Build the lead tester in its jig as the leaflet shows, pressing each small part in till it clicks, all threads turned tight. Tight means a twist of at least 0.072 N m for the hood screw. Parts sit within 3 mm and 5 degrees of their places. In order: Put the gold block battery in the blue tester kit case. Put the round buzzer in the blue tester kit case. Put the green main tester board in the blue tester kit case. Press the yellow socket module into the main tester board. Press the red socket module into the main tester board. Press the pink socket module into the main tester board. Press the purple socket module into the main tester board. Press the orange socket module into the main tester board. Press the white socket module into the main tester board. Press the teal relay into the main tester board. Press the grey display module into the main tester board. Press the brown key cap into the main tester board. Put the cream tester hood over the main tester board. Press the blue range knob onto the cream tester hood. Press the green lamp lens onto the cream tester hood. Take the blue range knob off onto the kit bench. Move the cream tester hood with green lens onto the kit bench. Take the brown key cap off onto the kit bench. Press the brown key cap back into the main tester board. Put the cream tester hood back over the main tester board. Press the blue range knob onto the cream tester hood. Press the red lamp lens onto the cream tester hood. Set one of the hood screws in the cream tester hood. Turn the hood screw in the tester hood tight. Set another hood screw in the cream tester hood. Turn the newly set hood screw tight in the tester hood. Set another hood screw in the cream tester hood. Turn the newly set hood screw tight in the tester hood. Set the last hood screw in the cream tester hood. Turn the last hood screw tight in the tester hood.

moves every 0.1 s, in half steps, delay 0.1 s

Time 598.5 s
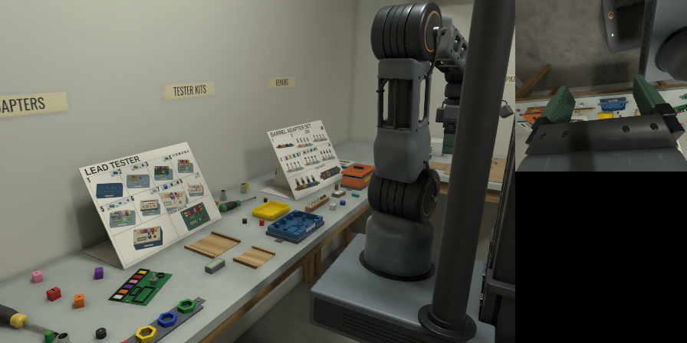C516 R625556489500600500447500415094e566489430

hold
R500494500
R500482500e500482500
R500464500e500464500
R500452500e500454500
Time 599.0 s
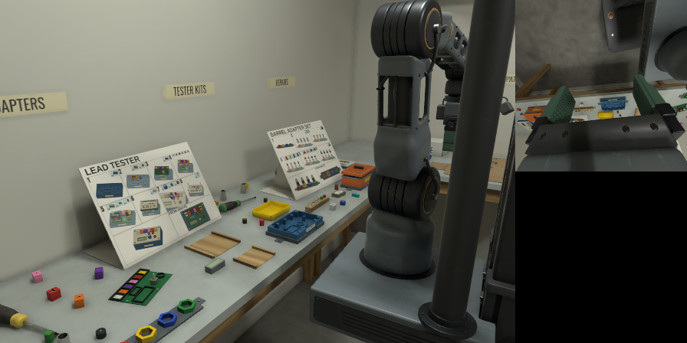C516 R625552489500600500447500415094e566485430

R500446500e498456498
R500452500e500458500
R500458500e500458500
R500464500e502458500
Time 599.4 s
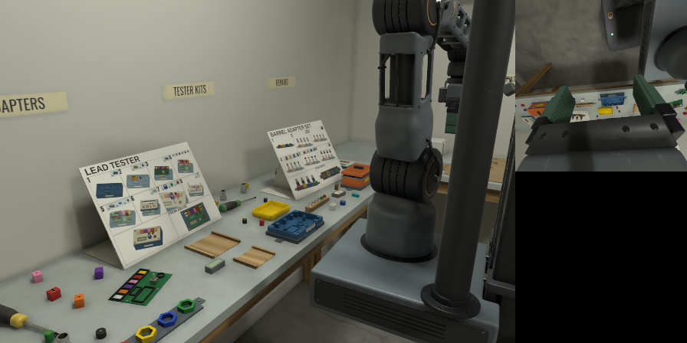C516 R625541489500600500447500415094e566476430

R500476500e502460502
hold
hold
hold
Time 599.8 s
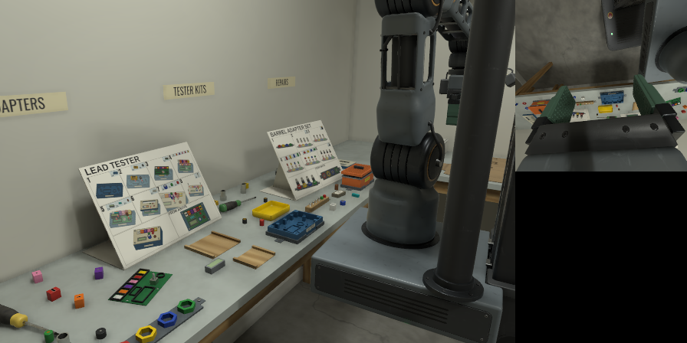C516 R625539489500600500447500415094e566471430

hold
hold
R500498502 B502500501
B510500503
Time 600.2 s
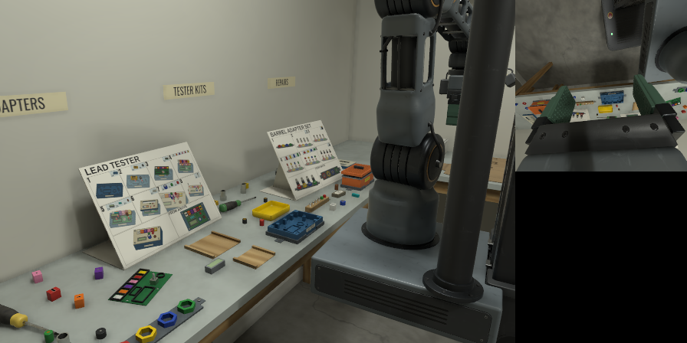C516 R625538489500600500447500415094e566471430

B522500507
B535500511
R496500502 B546501515
B555501517
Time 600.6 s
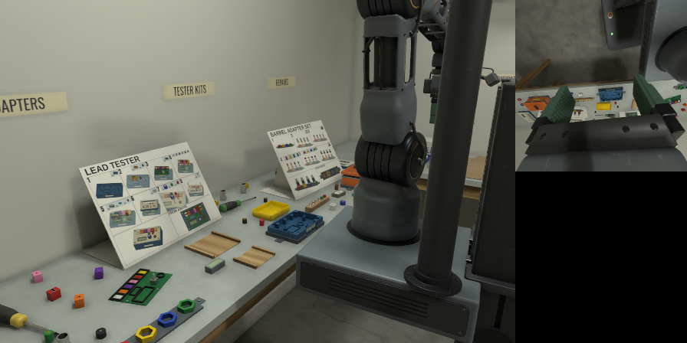C516 R611538497500600500449500414094e554471437

B561501518
B564501518
B563501519
B560501518
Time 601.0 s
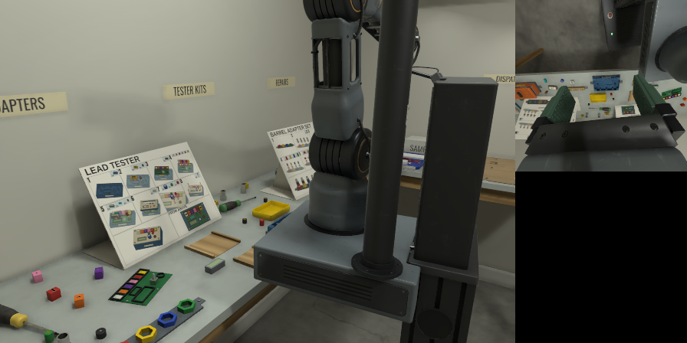C516 R581538513500600500455500411094e531471448

B554501516
B545501514
B534500510
B521500505
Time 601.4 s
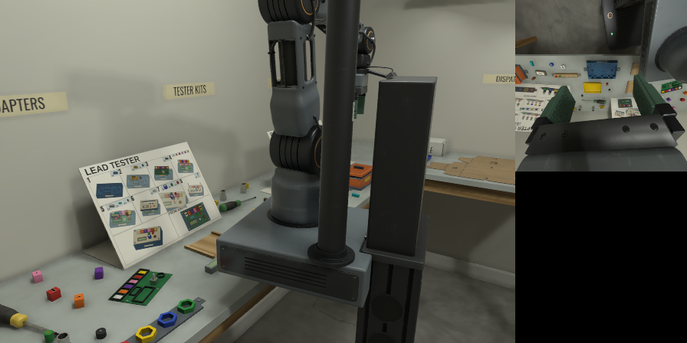C516 R563538522501600500458500409094e514471456

hold
hold
hold
hold
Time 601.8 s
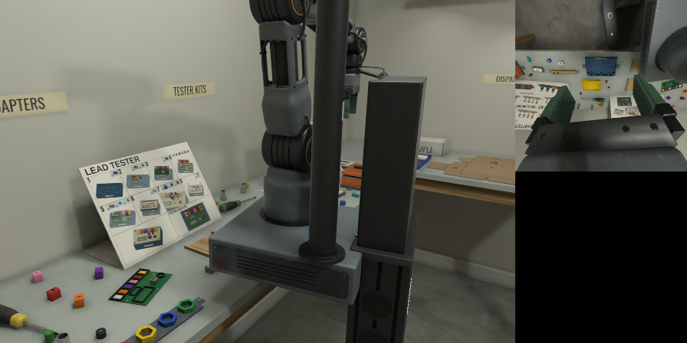C516 R563538522500600500458500409094e512471457

R494502504
R477518516500498500500
R455534533500494500500
R436548545498484502500
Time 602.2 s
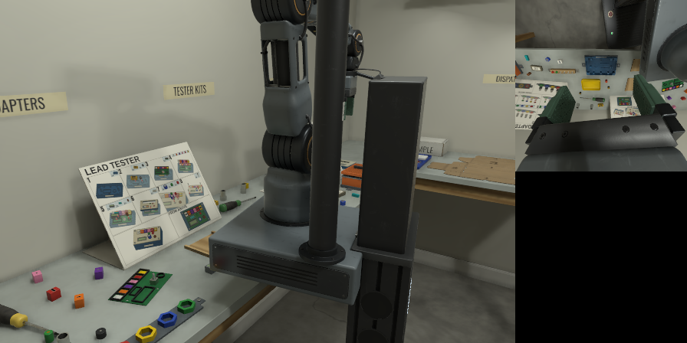C516 R558542526500600500460500408094e514471457

R426556552496476502500
R421558556496468504500
R419558556498464504460
R419560556498464504460
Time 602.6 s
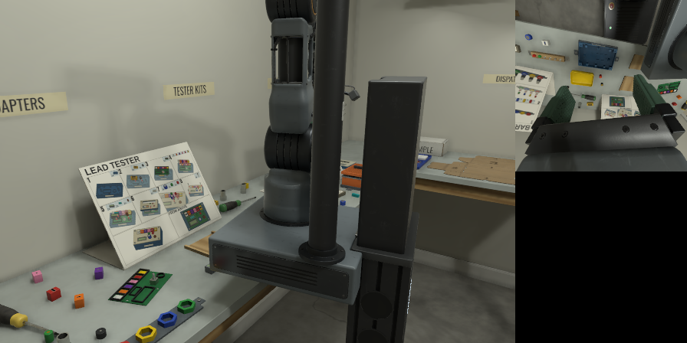C516 R540556539499600496484496401094e520470465

R419560556498464506460
R421558556498464506500
R421558556498464506500
R419560556498462506500
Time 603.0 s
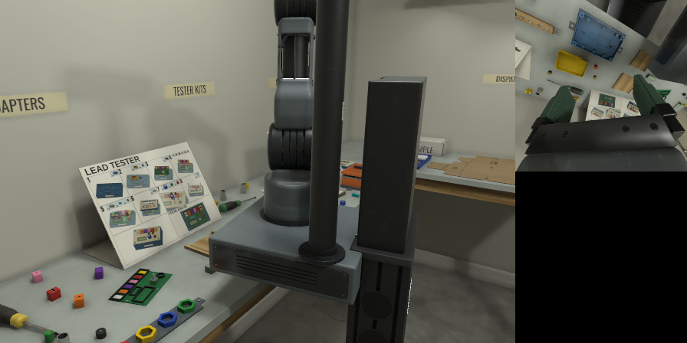C516 R525566549497600494507494400094e522471481

R419560556498462506500
R419560556498464506460
R421560556497464508460
R421560556497464508500
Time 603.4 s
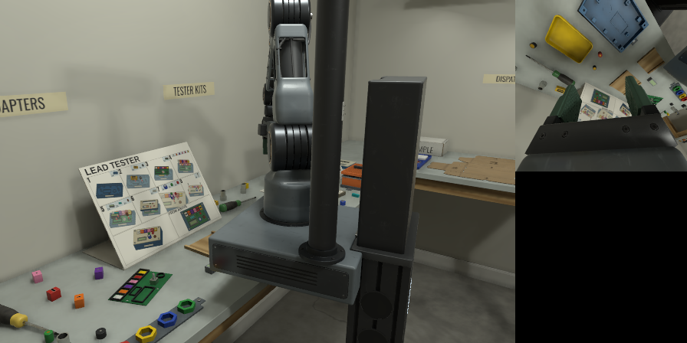C516 R508579561496599490534492406063e518477500

R421558556499464508500
R419558556499462508500
R419560556499462508500
R421560556499464508500
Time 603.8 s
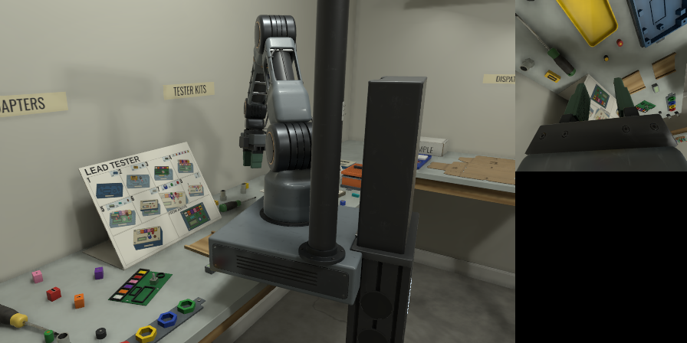C516 R489593574494599486561493421041e509487517

R421560556499464510500
R421558556499464510500
R421558556499464508500
R421560556501466508500
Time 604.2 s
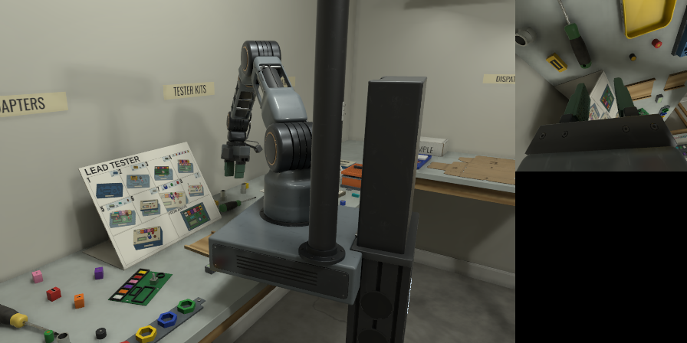C516 R475604584492598483578496437041e500503529

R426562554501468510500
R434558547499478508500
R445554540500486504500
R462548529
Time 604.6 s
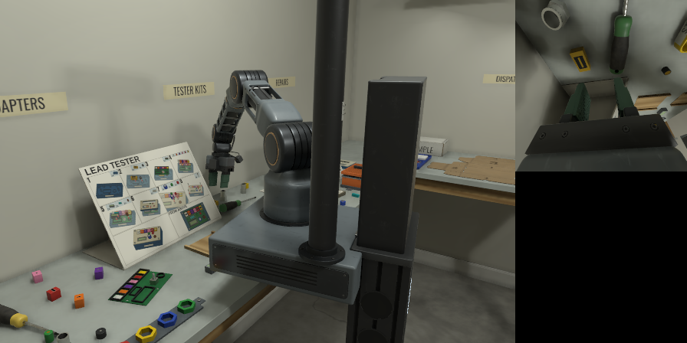C516 R459618595491598481588499452041e492523537

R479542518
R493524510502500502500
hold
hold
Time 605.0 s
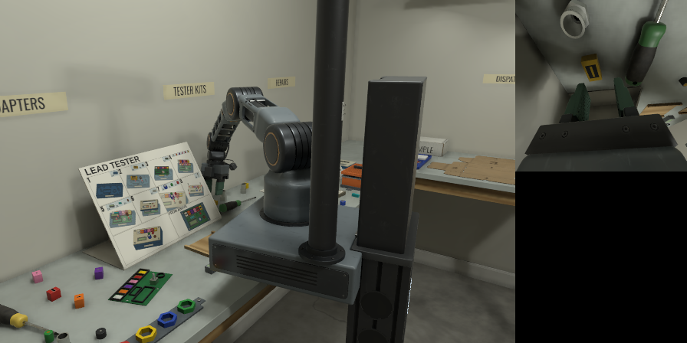C516 R458622597490598482588500452041e491530539

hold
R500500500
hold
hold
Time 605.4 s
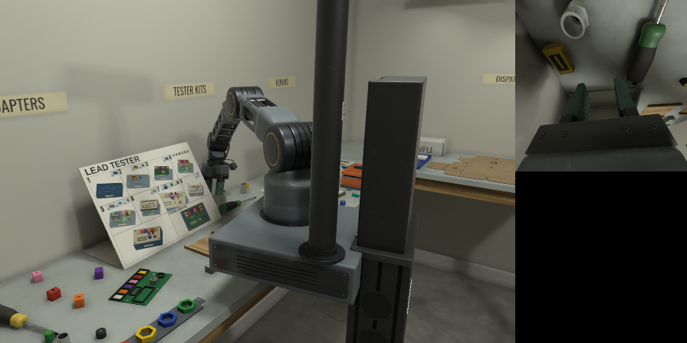C516 R458622597490598482588500452041e491530539

R495476508
R491458515500504500500
R488468521502522500500
R486494523504540500500
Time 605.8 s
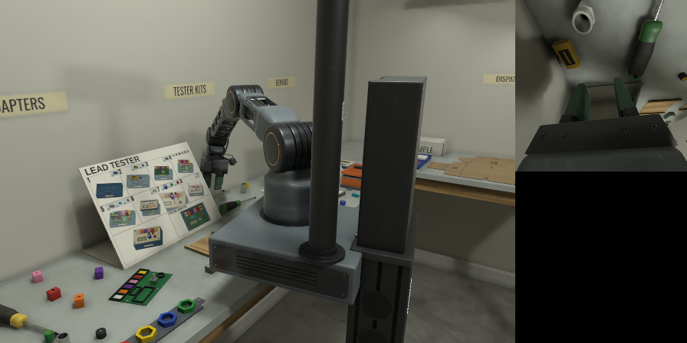C516 R456616599489598483585500447041e491529539

R488506521504554500500
R491506515506558500500
R493504511506560502500
R493504511504558506500
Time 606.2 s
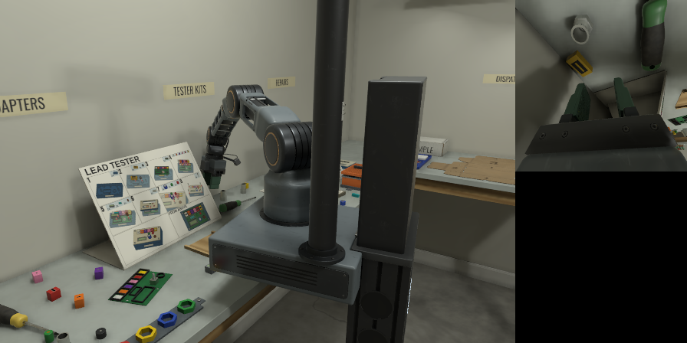C516 R454618603482598494551504414041e491528538

R493506513501558508500
R493506513501558508500
R493506511500552506500
R493504510499546508500
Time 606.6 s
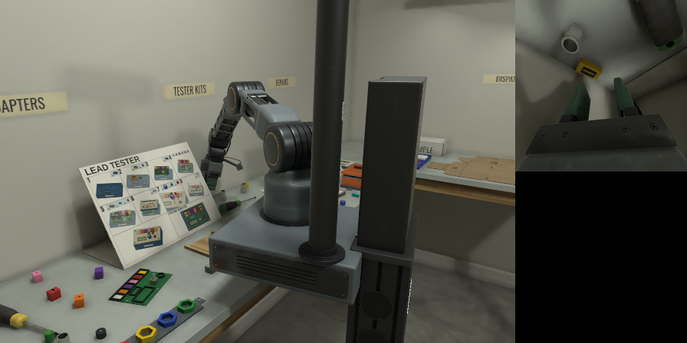C516 R452619606477597502517506402041e492526538

R495504508499536508500
R498502506500530506516
R498502506500526506500
R496502506500526506500
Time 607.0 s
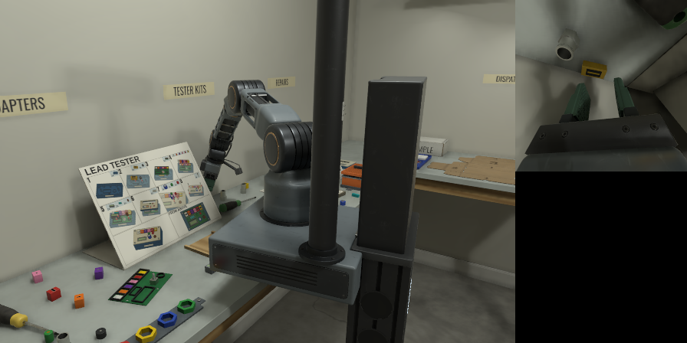C516 R451620607472596509490506401041e492525538

R498502506498526506500
R496504504498526506500
R498504506499526508500
R496504506499528508500
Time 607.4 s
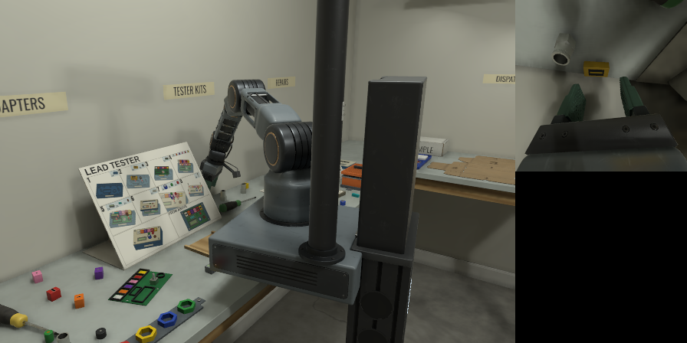C516 R451620608470595512473504404057e492525538

R495504508497532510500
R493508508497532510500
R495516510498520506500
R495520510
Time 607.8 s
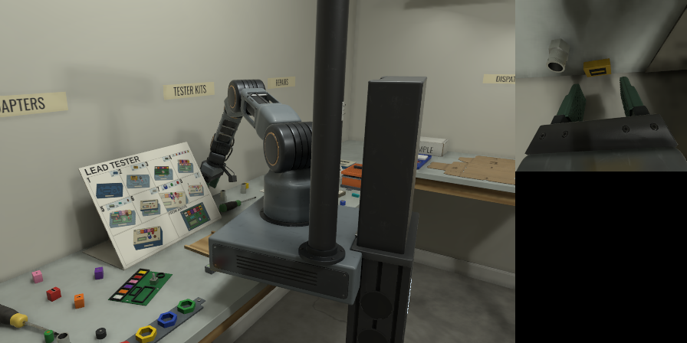C516 R450622610467593517454500411057e492526538

R498516506500502502500
hold
hold
hold
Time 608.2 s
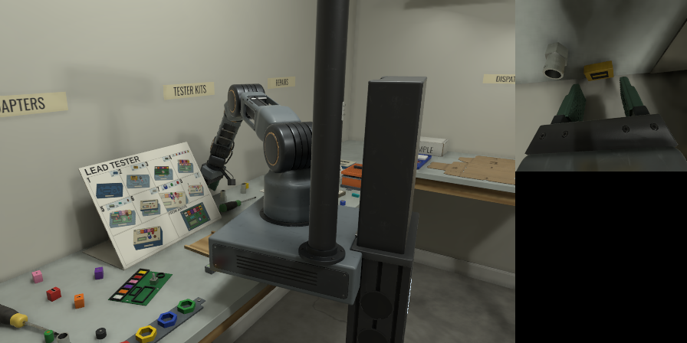C516 R449624611467593518453500412057e492528539

hold
R500520502
R498542502500498498500
R498546502
R498534500
